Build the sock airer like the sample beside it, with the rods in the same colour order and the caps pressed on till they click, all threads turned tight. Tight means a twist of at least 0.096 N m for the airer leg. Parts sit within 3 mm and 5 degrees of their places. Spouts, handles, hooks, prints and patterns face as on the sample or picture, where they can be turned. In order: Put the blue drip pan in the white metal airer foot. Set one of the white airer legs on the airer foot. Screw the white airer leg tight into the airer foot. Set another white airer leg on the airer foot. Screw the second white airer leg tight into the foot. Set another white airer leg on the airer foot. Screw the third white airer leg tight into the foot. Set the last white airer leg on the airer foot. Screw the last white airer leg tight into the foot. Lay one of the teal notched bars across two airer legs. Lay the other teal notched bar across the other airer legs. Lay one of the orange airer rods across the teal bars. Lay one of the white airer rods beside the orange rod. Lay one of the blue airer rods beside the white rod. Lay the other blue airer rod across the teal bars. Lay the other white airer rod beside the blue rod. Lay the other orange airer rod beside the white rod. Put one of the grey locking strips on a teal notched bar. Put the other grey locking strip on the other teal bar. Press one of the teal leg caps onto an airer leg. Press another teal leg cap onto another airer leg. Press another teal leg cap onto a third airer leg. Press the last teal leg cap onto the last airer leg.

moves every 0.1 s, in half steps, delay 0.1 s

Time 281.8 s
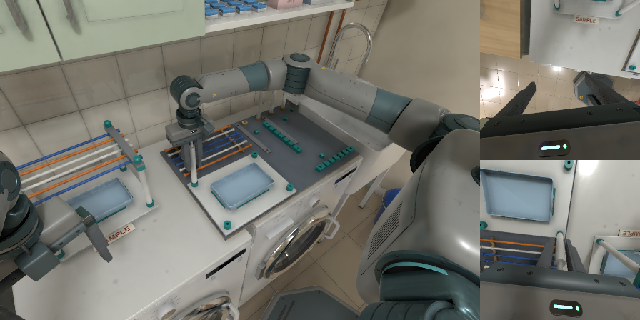C545 R472656396500600500431500427027e549588433 L435621290500600500558500581128e465568211

R504498501500440500500e493498494
R504498501500530500487
R502498500502602500500
R502498500500636498500
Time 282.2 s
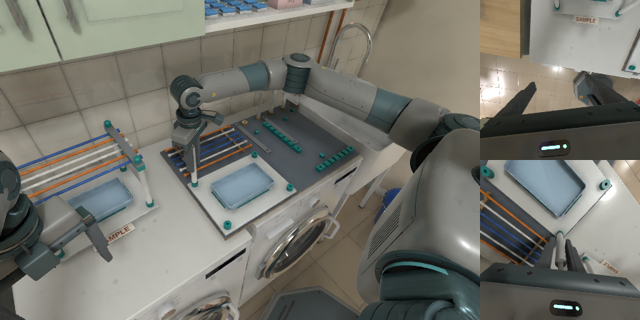C545 R472656397501600499454500411018e549587433 L435621290500600500558500581128e465567211

R502498500500648500500
R504500501500652500495
R504500501500652498500
R504500501500654498500
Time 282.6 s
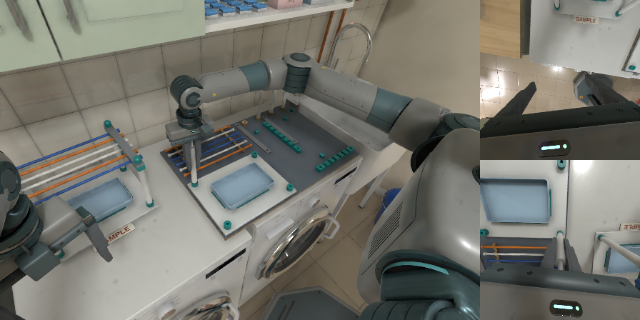C545 R472656397500600499404500471017e549588433 L435621290500600500558500581128e465567211

R504500501500654498500e495496497
R504500501500654498500
R504500501500652498500
R504500501500652498500
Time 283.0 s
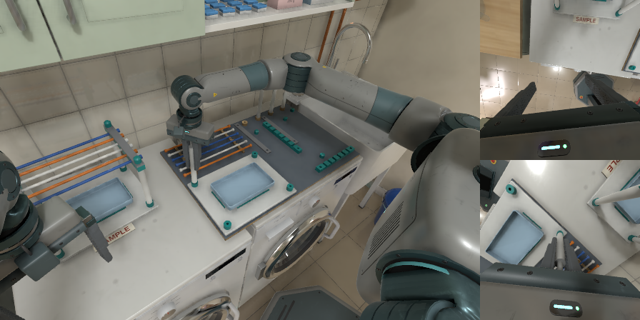C545 R472656397500600499414500551017e550587433 L435621290500600500558500581128e465567211

R504500501500652498500
R504500501501654496500
R504500501499654496500
R504500501499654496500
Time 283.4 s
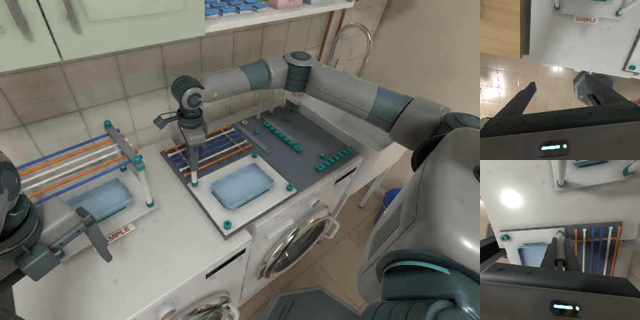C545 R472656397499600500480500598017e550587434 L435621289500600500558500581128e465567211

R504500501499654498500
R504500501499654498500
R504500501499654498500
R502500499499654498500e494496492 Le499500504
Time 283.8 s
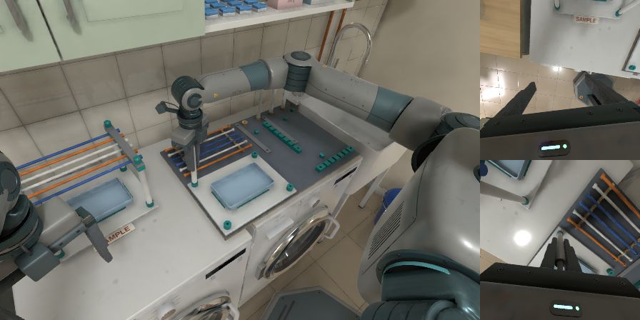C545 R472656397499600500559500581017e550587433 L435621289500600500558500581128e465567211

R502500499497652497500
R502500499497652497500
R504500501496652499500
R504500501496646499500
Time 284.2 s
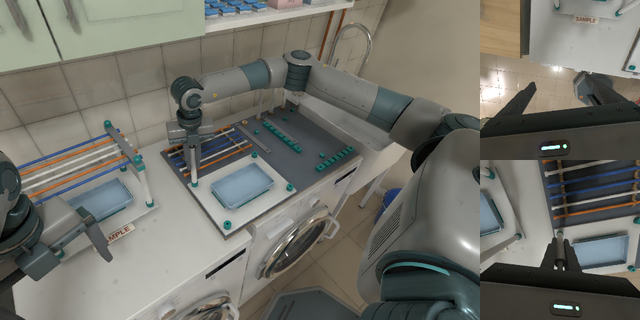C545 R472656397500600501599500510017e549585433 L435621290500600500558500581128e465567211

R504500501496608499500
hold
hold
hold
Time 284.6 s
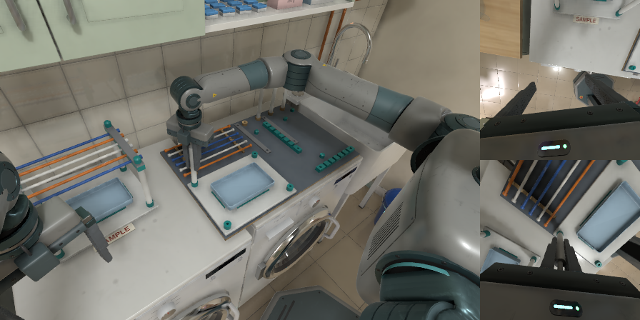C545 R472656397500600501590500456017e549585433 L435621289500600500558500581128e465567211

hold
hold
R502500499496454499510
R502500499496408499500
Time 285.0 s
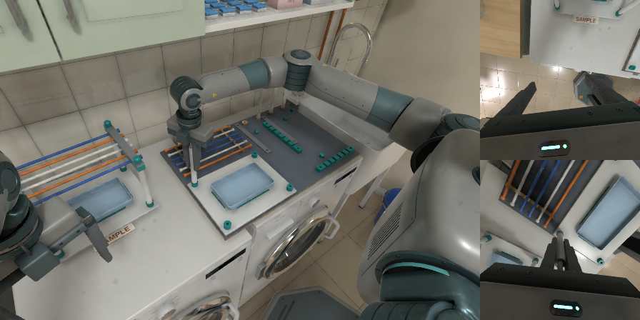C545 R472656397500600501589500455020e549585433 L435621289500600500558500581128e465567211

R502498499496368501500
R502496500498354501500
R504496501500350502500
R504496501500348502500
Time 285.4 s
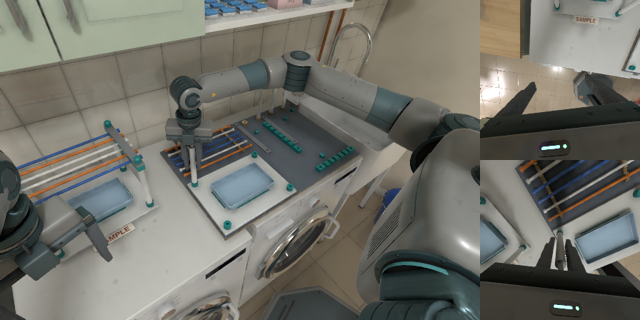C545 R472656397501600499598499520027e549586433 L435621290500600500558500581128e465567211

R502498499500346502500
R502498500498346501500
R502498500498346501500
R504498501500348502500
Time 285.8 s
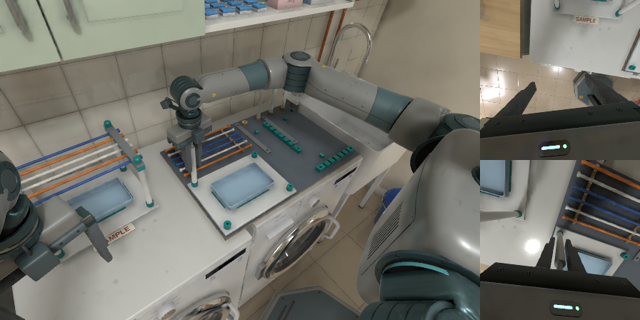C545 R472656397501600499551500586027e549587433 L435621290500600500558500581128e465567211

R504498501500348502500
R504498501500348502500
R502498500500346502500
R502498499500346502500
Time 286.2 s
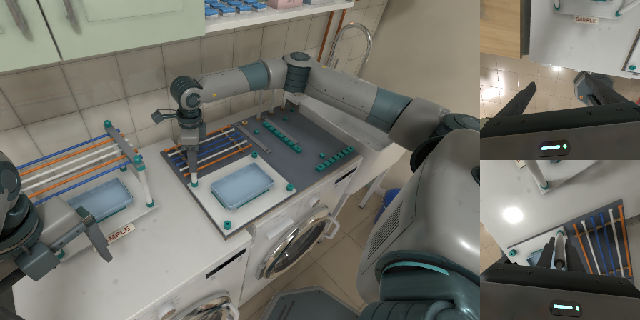C545 R472656397501600499471501596027e549587433 L435621290500600500558500581128e465567211

R502498499500346502500
R504498499500346500500
R504498501500346500500
R504498501500346500500
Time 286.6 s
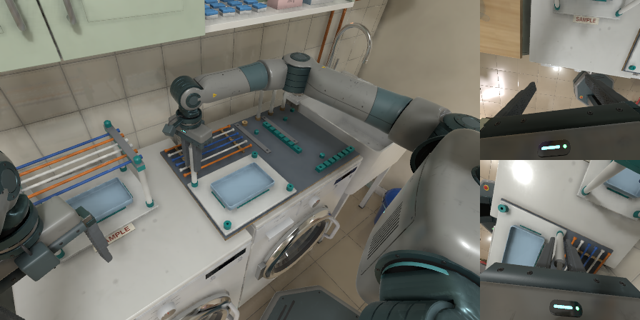C545 R472656397500600500409500542027e549587433 L435621290500600500558500581128e465567211

R504498501498348500500
R504498501498348501500
R504498501498348501500
R502498500500346502500
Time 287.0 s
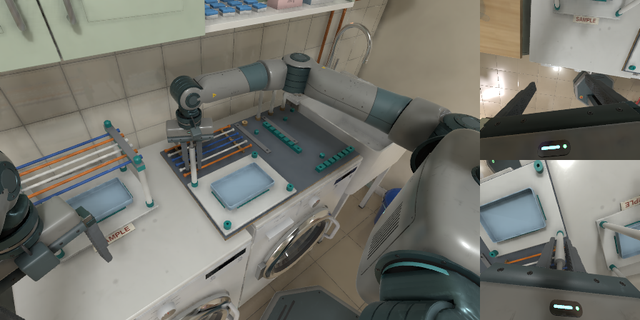C545 R472656397501600499408500461027e549588433 L435621290500600500558500581128e465567211

R502498500500346502500
R502498499500362502500
R504498499500440500500
R504498501500530500487
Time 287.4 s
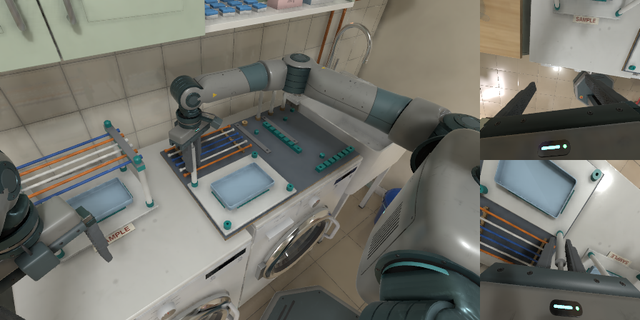C545 R472656397500600499463499407027e549588433 L435621290500600500558500581128e465567211

R504498501500602498500e495496497
R502498500500636498500 Le495510505
R502498500500648500495
R502498500500652500500
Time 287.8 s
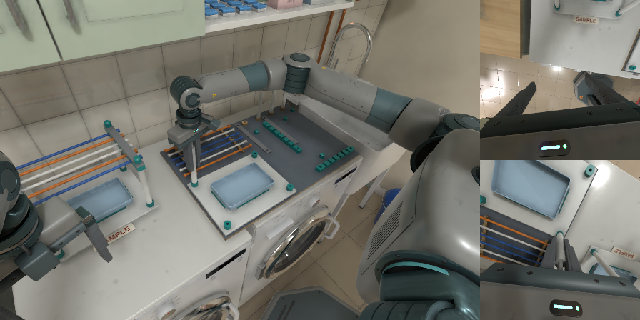C545 R472656397501600499424500435017e549587433 L435621290500600500558500581128e465568211

R504498501500652498500
R504498501500654498500
R504498501500654498500
R504498501500654498500
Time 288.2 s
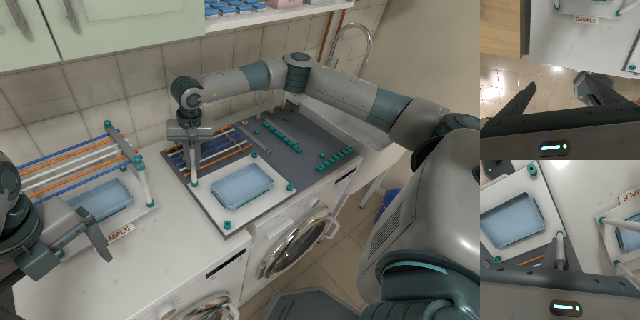C545 R472656397500600499401500512017e550587433 L435621290500600500558500581128e465568211

R504498501500652498500
R504498501500652498500
R504498501500652498500
R504498501501654496500
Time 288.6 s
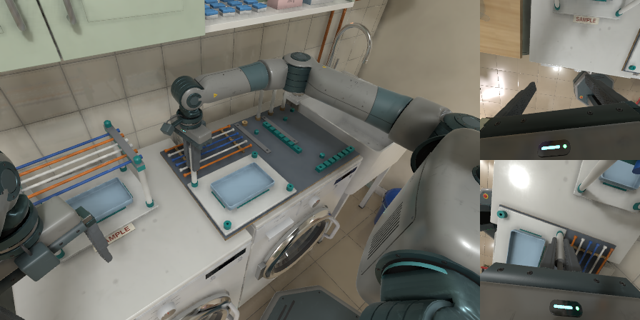C545 R472656397499600499442500581017e550587434 L435621289500600500558500581128e465568211

R504498501499654496500
R504500501499654498500
R504500501499654498500e492496492 Le497502505
R504500499499654498500
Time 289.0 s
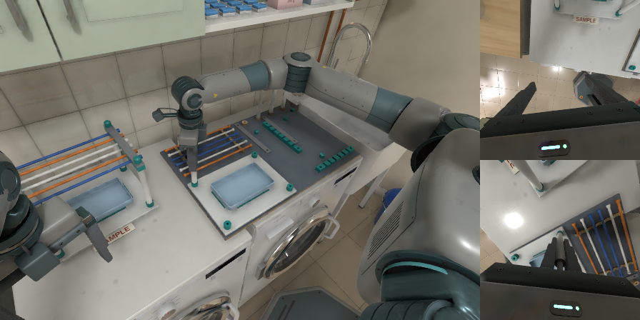C545 R472656397499600500521500598017e550587433 L435621289500600500558500581128e465568211

R504500499499654498500
R504500499497654497500
R504500499497652497500
R504500499497652497500
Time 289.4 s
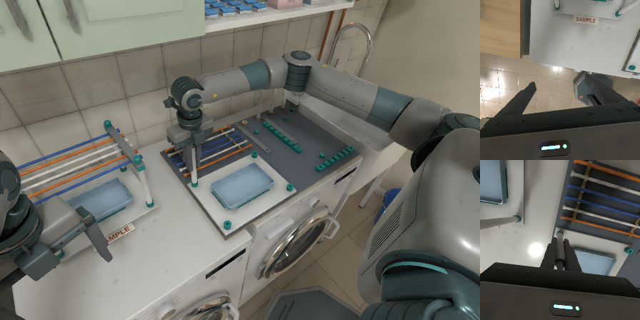C545 R472656397500600501587500549017e549586433 L435621290500600500558500581128e464569211

R504500499497652497500
R502500499496646499500
R502500499498608500500
hold
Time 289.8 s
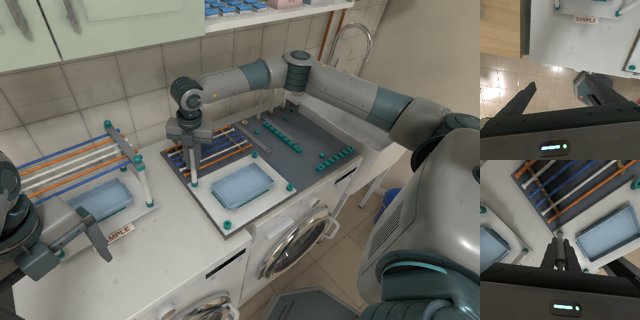C545 R472656397500600501596500471017e549586433 L435621290500600500558500581128e464569211

R502498500498526500500
hold
hold
hold
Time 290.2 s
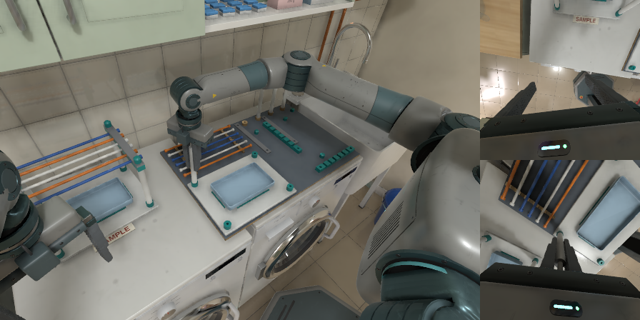C545 R472656397500600501589500454017e549586433 L435621290500600500558500581128e464569211

R502498500498454500510
R502498499496408501500
R504500499496368499500
R504498499498354501500
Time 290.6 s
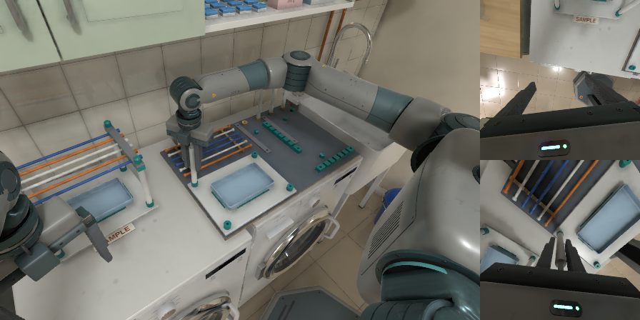C545 R472656397501600500598499480027e549586433 L435621290500600500558500581128e464569211

R504498501500348502500
R504498501500348502500
R504498501500348502500
R502498500500348502500
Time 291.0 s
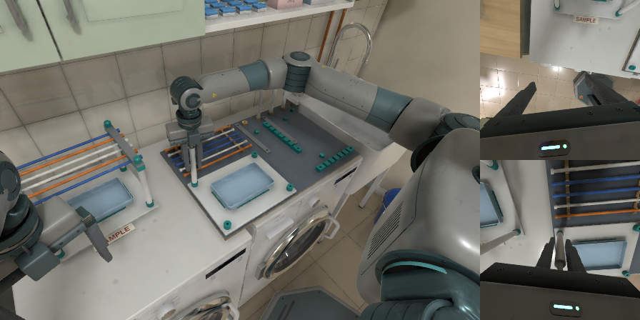C545 R472657397501600500582500558027e549587433 L435621290500600500558500581128e465569211

R502498500500346502500
R502498499500346502500
R504498499500346500500
R504498499498346500500
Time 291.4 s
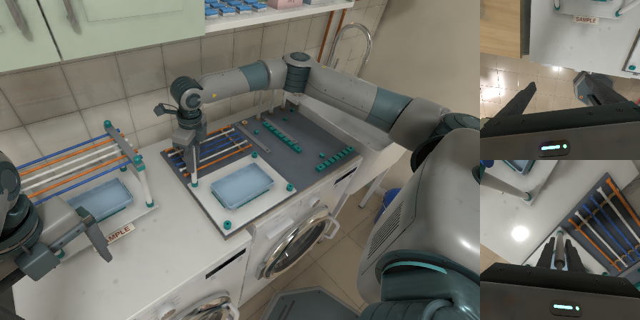C545 R472656397500600500512500599027e549587433 L435621290500600500558500581128e465569211

R504498501498346500500
R502498500498348501500
R502498500500348502500
R504498501500348502500
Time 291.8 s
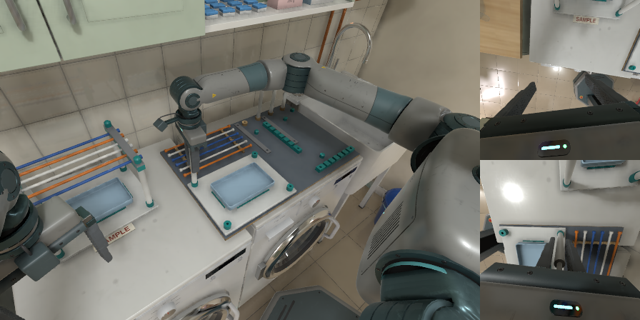C545 R472656397501600499434501575027e549588433 L435621290500600500558500581128e465569211

R504498501500346502500
R504498501500346502500
R504498501500346502500
R502498500500346500500
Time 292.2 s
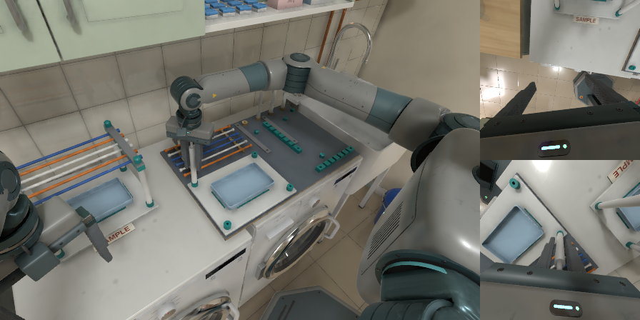C545 R472656397500600499400500502027e550588433 L435621290500600500558500581128e464569211

R502498499500348500500
R502498499500348500500
R504498499500348502500
R504498501498362501500
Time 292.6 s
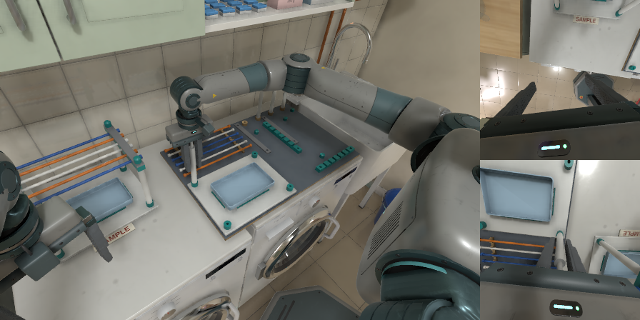C545 R472656397501600500431500427027e549588433 L435621290500600500558500581128e464569211

R504498501500438500500
R502498500500528500487
R502498500500602498500
R502498500500636500500
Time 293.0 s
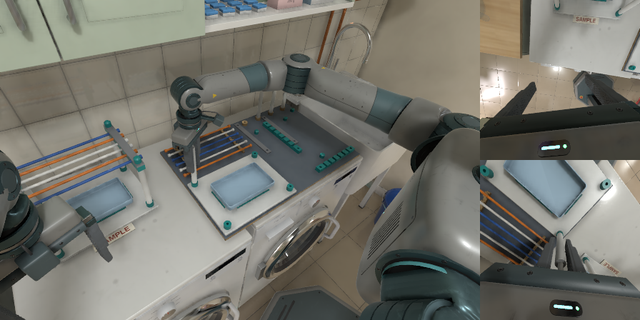C545 R472657397501600499454500411018e549588433 L435621290500600500558500581128e464569211

R502498500500648500495e495496497
R502498500500652500500
R504498501500654498500
R504498501500654498500
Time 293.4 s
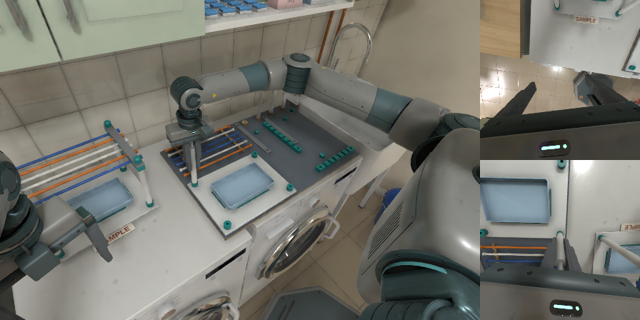C545 R472657397500600499405500470017e549587433 L435621290500600500558500581128e464569211

R504498501500654498500
R504498501500652498500
R504498501500652498500
R504498501500654498500
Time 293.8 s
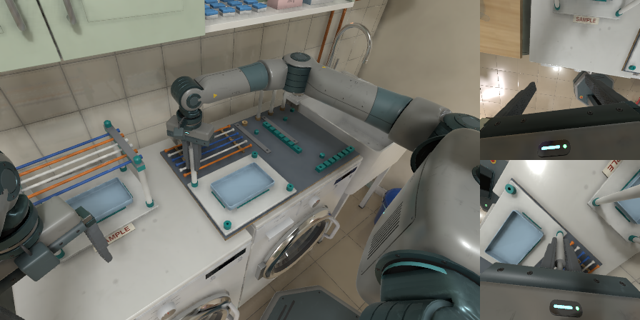C545 R472657397500600499414500551017e550587433 L435621290500600500558500581128e464569211

R504498501500654498500
R504498501500654498500
R504498501499654498500
R504498501499654498500
